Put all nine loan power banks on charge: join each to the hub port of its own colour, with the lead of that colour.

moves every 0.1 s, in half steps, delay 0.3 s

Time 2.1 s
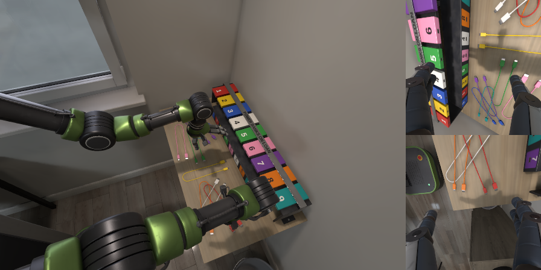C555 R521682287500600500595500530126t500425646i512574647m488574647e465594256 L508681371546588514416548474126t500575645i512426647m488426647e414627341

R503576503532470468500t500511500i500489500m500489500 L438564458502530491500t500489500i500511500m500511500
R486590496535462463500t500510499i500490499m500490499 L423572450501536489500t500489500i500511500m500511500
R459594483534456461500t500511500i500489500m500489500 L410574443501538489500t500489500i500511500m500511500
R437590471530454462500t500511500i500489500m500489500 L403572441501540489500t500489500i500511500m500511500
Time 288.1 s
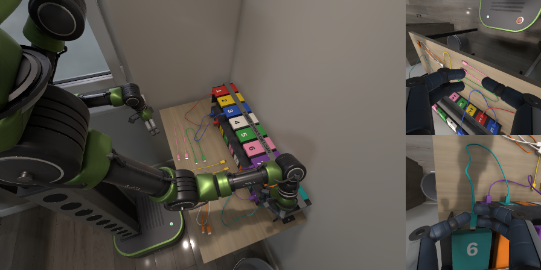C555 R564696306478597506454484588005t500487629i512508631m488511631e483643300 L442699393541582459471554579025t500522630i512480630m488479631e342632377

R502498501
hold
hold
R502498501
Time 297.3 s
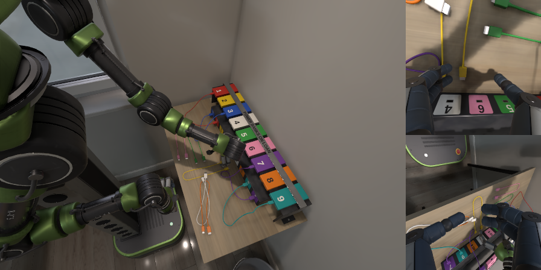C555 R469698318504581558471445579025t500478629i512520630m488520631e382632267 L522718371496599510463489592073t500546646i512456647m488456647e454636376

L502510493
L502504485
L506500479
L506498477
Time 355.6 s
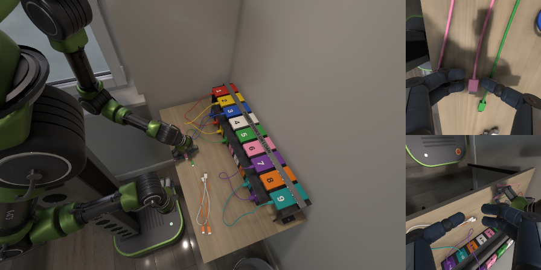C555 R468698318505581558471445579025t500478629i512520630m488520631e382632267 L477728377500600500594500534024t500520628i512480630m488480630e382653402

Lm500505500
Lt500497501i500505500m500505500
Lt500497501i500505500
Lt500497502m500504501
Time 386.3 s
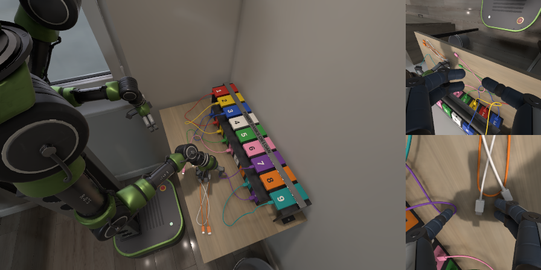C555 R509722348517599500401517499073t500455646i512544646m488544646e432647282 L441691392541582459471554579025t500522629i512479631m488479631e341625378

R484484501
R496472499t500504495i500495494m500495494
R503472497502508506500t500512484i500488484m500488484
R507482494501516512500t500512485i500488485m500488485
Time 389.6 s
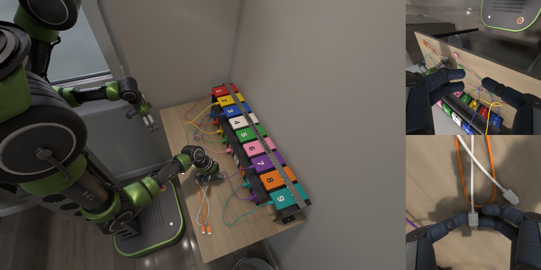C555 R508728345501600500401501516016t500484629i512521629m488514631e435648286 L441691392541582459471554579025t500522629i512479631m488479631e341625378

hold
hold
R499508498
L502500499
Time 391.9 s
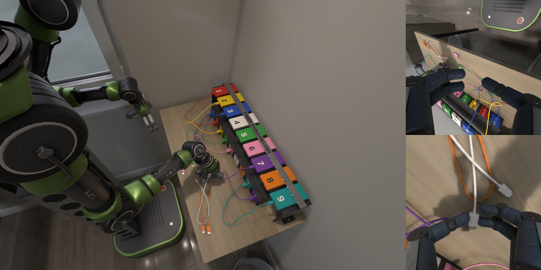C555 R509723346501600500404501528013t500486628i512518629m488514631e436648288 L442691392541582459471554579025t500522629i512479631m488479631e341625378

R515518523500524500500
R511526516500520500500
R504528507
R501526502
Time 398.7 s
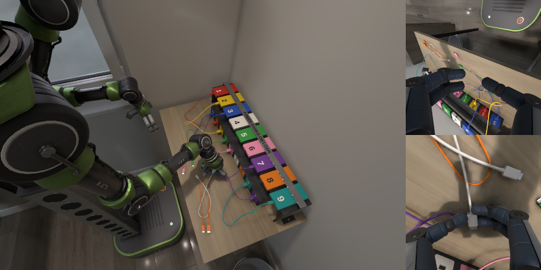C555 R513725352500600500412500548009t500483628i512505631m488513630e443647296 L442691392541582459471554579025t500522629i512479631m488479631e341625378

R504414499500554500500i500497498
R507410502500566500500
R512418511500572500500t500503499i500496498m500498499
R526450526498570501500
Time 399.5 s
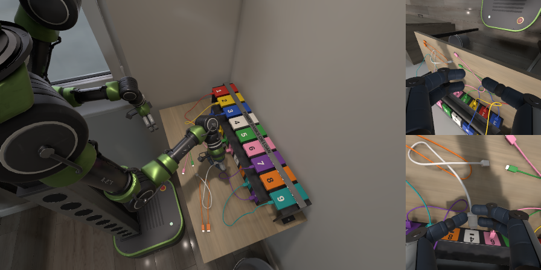C555 R516703354501600500452500588009t500483629i512505631m488513630e452645306 L442691392541582459471554579025t500522629i512479631m488479631e341625378

R554580526510504497500
R545562518508492498500
R534546511506490498500
R521526506504492499500
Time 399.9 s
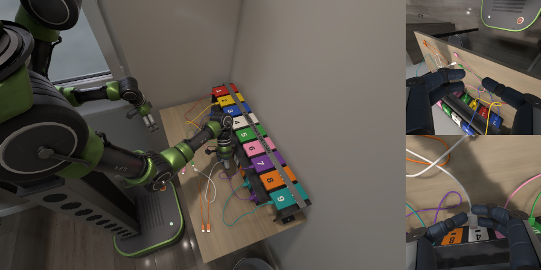C555 R526715362501600502473498596009t500483629i512505631m488513630e464640317 L442691392541582459471554579025t500522629i512479631m488479631e341625378

hold
R500502500
hold
hold
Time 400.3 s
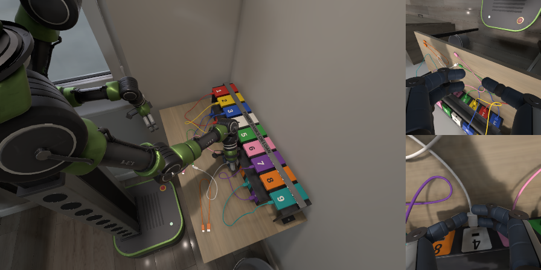C555 R532723364501600505468495595009t500483629i512505631m488513630e468638320 L442691392541582459471554579025t500522629i512479631m488479631e341625378

hold
hold
hold
R498498499
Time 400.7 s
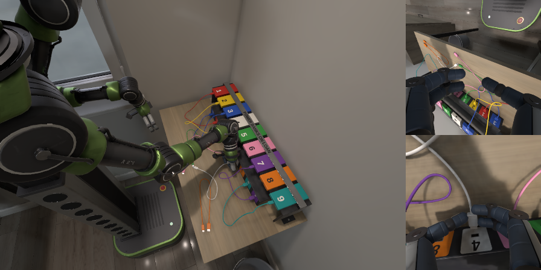C555 R532723364501600506468495595009t500483629i512505631m488513630e468638320 L442691392541582459471554579025t500522629i512479631m488479631e341625378

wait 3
R504496501499500496500
R509496503498498492500
R512496505
R511498503
R511498501
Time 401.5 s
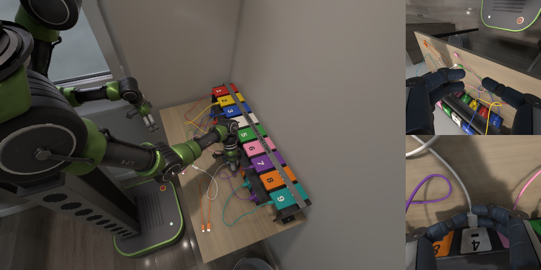C555 R532723364502600505468496595009t500483629i512505631m488513630e468638320 L442691392541582459471554579025t500522629i512479631m488479631e341625378

R509498502
R507500502
R507502502
hold
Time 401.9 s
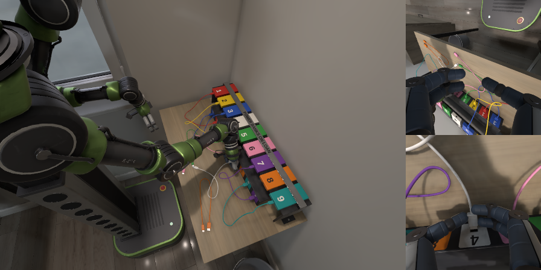C555 R535723365504600505467497594009t500483629i512505631m488513630e469637322 L442691392541582459471554579025t500522629i512479631m488479631e341625378

R504500501
R502498499t500502499
hold
hold
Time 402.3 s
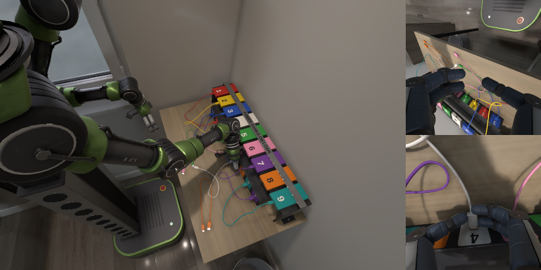C555 R536723365504600504467497594009t500483629i512505631m488513630e470636323 L442691392541582459471554579025t500522629i512479631m488479631e341625378

R502498499501500498500t500503499
R504498501503500495500i500496498
R507498502504500493500
R509498503503500491500
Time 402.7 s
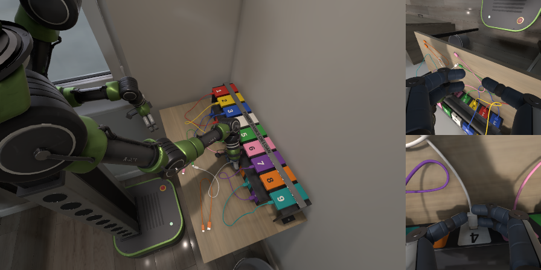C555 R536723365504600505467497594009t500483629i512505631m488513630e470636323 L442691392541582459471554579025t500522629i512479631m488479631e341625378

R509496503505500488500
R512496505505500488500
R514496504505496488500
R514496506503492491500
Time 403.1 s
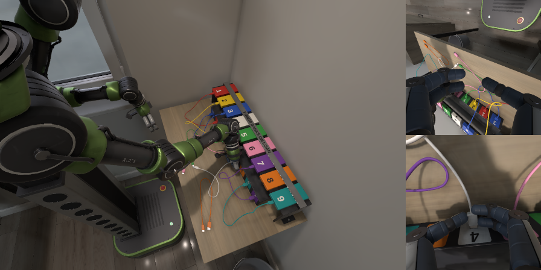C555 R537723366508599506467497594009t500483629i512505631m488513630e469637321 L441691392541582459471554579025t500522629i512479631m488479631e341625378

R516496506504490493500
R517496508503488495500
R519496509501490498500
R521496508
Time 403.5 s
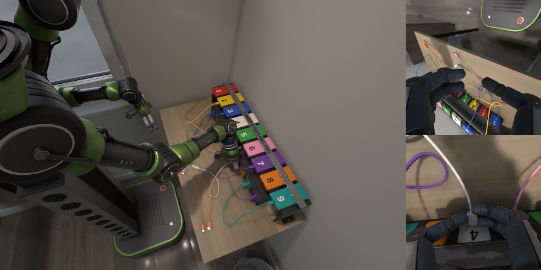C555 R537723366514599508464497593009t500483629i512505631m488513630e466639319 L441691392541582459471554579025t500522629i512479631m488479631e341625378

hold
R514498506502498499500
hold
hold
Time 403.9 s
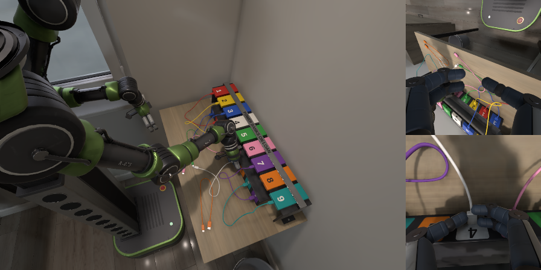C555 R538723366514598510459497591008t500483629i512505630m488512630e467639319 L441691392541582459471554579025t500522629i512479631m488479631e341625378

hold
R507496504
R502496501
R500498500t500502499i500500499m500501500
R498498501t500501500i500507500m500503501
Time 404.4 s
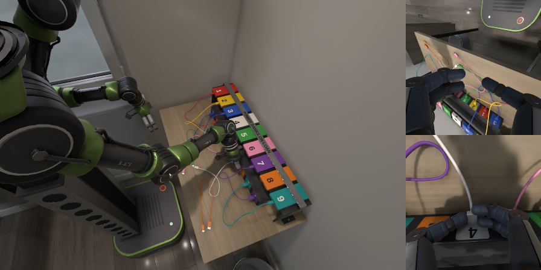C555 R538723366514598510458497591008t500483629i512505630m488512630e466639319 L441691392541582459471554579025t500522629i512479631m488479631e341625378

R498498501t500497501i500513500m500506501
Rt500496500i500514500m500506500
R498498501t500496500i500513500m500505500
Ri500506500
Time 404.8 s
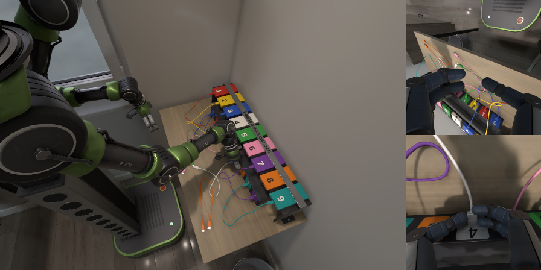C555 R538723366515598510458497591011t500483629i512508630m488514630e465640318 L442691392541582459471554579025t500522629i512479631m488479631e342625378

Ri500501500
R497496497t500501500
R497486497497504503500t500501500
R495474497494508508500t500499500i500501500m500501500
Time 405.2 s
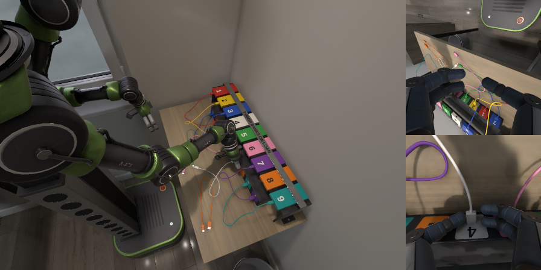C555 R538723367515598510458497591024t500479629i512521630m488519630e465640318 L442691392541582459471554579025t500522629i512479631m488479631e341625378

R496460499489512512500t500499500i500501500
R494454500487512514500
R494464500491510511500
hold
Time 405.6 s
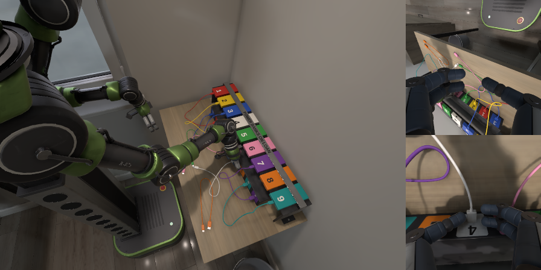C555 R538720366512599508461498592024t500479629i512520630m488520630e467639320 L442691392541582459471554579025t500522629i512479631m488479631e341625378

hold
hold
hold
R499498498
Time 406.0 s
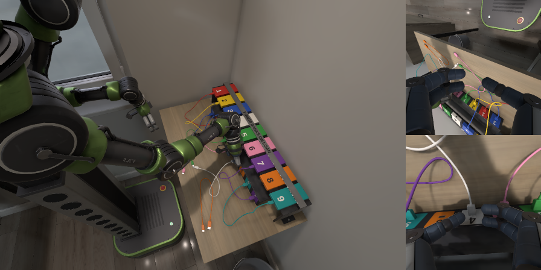C555 R537715366507600502466500594025t500479629i512521630m488520630e469637322 L442691392541582459471554579025t500522629i512479631m488479631e341625378

R499488498e500490500 L498488499e501488496
R499472498e500474500 L498472499e501472496
R499454498e499458498 L499454498e501458498
R498444499e498452499 L499446498e500450500
R498444499e498450499 L499446498e500448500
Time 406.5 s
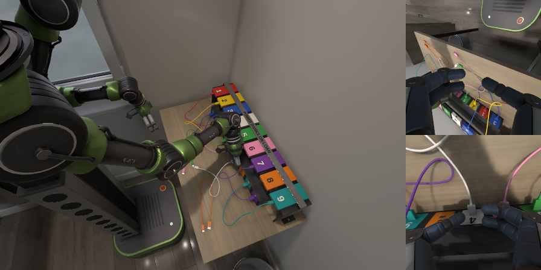C555 R537713366507600502466500594025t500479629i512521630m488520630e469636322 L442690392541582459471554579025t500522629i512479631m488479631e341623378

R498454499e500448500 L498454499e499450498
R499472498e501464502 L498472499e499466498
hold
hold
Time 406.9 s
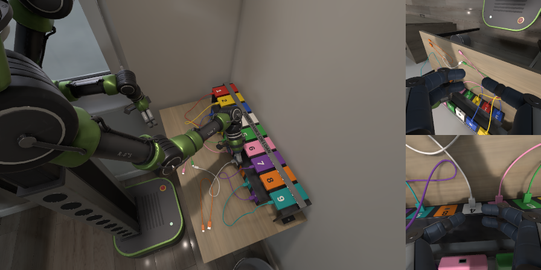C555 R537704366507600502466500594025t500479629i512521630m488520630e469627322 L442680392541582459471554579025t500522629i512479631m488479631e341614378

hold
hold
hold
R472498490
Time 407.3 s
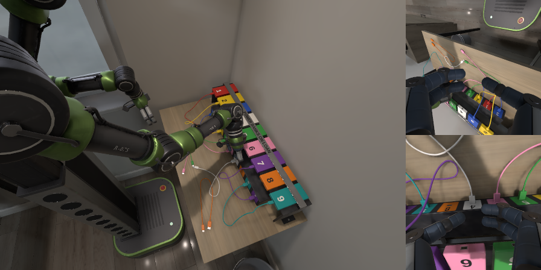C555 R537702366507600502466500594025t500479629i512521630m488520630e469625322 L442678392541582459471554579025t500522629i512479631m488479631e342612378

R446498478500504500500
R425498464500524500500
R419498453502546499500
R422498440506562498500
R427502428512566497500
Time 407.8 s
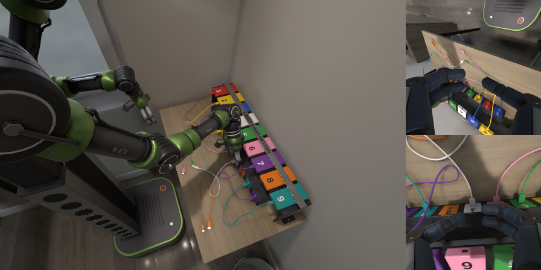C555 R532702364507600502468500595025t500479629i512521630m488520630e463628317 L442678392541582459471554579025t500522629i512479631m488479631e342612378

R436504417521566492500
R442506411526566488500
R450506408526568488500
R459506410522570491500
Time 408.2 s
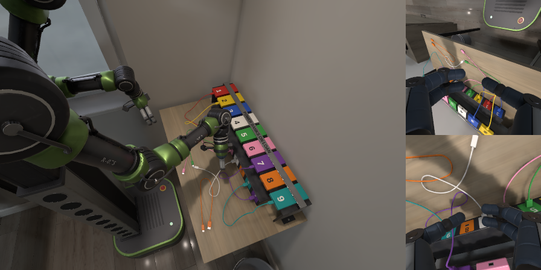C555 R518702354510599504503496600025t500479629i512521630m488520630e453633305 L442678392541582459471554579025t500522629i512479631m488479631e342612378

R468510412518570497500
R476512413515572500500
R485514413513572502500 L500500500
R491516413512572505500
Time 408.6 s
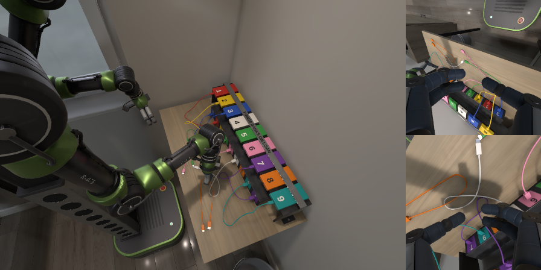C555 R510703338520597513543480588025t500479629i512521630m488520630e439635291 L442678392541582459471554579025t500522629i512479631m488479631e342612378

R495518414508572506500
R497520413507574508500
R500522415505574509500
R502526414505572511500
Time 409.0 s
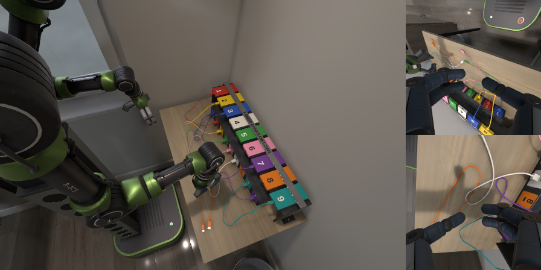C555 R508706322524597511576474559025t500479629i512521630m488520630e432635287 L442678392541582459471554579025t500522629i512479631m488479631e342612378

R505530417504572513500
R505534419505568515500
R508536429502556514500
R508532441501540512500
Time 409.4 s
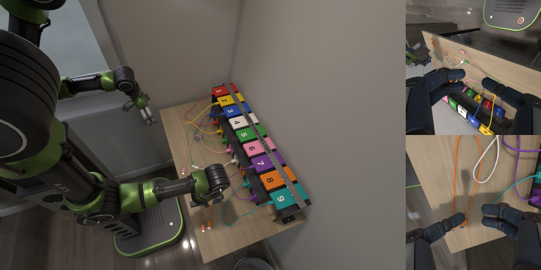C555 R508710307521598504596478519025t500479629i512521630m488520630e431635289 L442678392541582459471554579025t500522629i512479631m488479631e342612378

R506522463500522508500
hold
hold
hold
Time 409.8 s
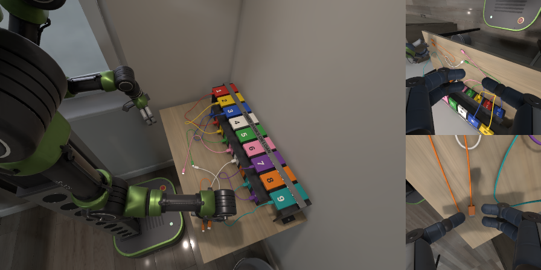C555 R509716295514599501598487487025t500479629i512521630m488520630e436635291 L442678392541582459471554579025t500522629i512479631m488479631e341612378

hold
hold
hold
R500500500
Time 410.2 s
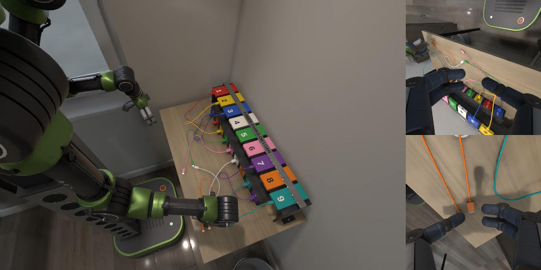C555 R509717294512599500598488485025t500479629i512521630m488520630e437635291 L442678392541582459471554579025t500522629i512479631m488479631e342612378

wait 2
R501514502500498508500
R501528504500498515500
R503538503499498519500
R501540502499498519500
R501540502500498513500
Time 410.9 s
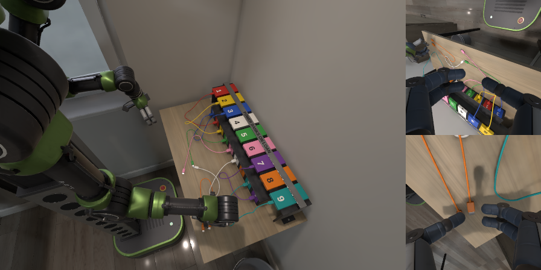C555 R509718294510599500598490485025t500479629i512521630m488520630e440635291 L441678392541582459471554579025t500522629i512479631m488479631e342612378

R500536500
R498532501
R498524501500500500500
R498516501
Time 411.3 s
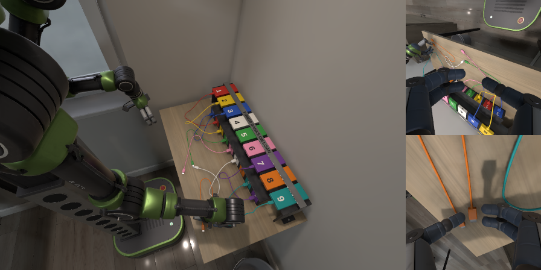C555 R509726294500600500599500487025t500479629i512521630m488520630e448635291 L442678392541582459471554579025t500522629i512479631m488479631e341612378

Rt500503501i500496500m500496500
Rm500495500
Ri500496501
Rt500503502i500496501m500496501
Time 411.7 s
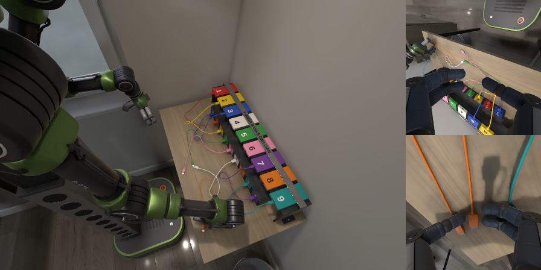C555 R509729294500600500599500487024t500479628i512521630m488520630e450634291 L441678392541582459471554579025t500522629i512479631m488479631e342612378

Ri500496501m500496501
Rt500503502i500495501m500496501
Ri500495500m500495500
Rt500498501i500495500m500501500
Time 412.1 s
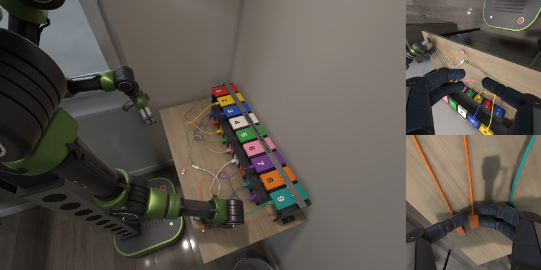C555 R509729294500600500599500487016t500483628i512516630m488515630e450635291 L441678392541582459471554579025t500522629i512479631m488479631e342612378

Ri500495500m500501500
Ri500495500
Ri500496501
Rt500498502i500496501
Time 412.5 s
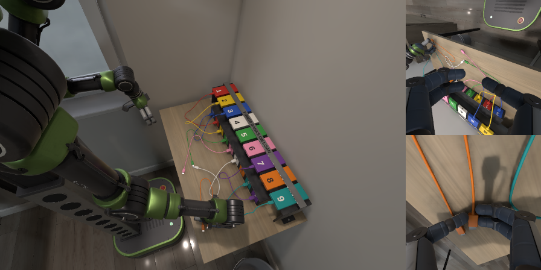C555 R509729294500600500599500487011t500484628i512511630m488513630e450635291 L441678392541582459471554579025t500522629i512479631m488479631e342612378

Rt500498502i500496501
Rt500498502i500496501
Ri500495501
Rt500498502i500495500
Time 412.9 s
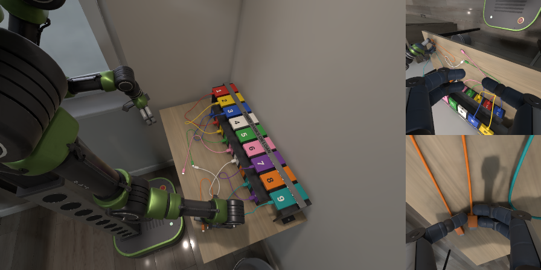C555 R509729294500600500599500487011t500482627i512507630m488513630e450635291 L441678392541582459471554579025t500522629i512479631m488479631e342612378

Ri500495500
Rt500500501i500499499m500499500
Rt500502500i500498499m500497499
Rt500503500
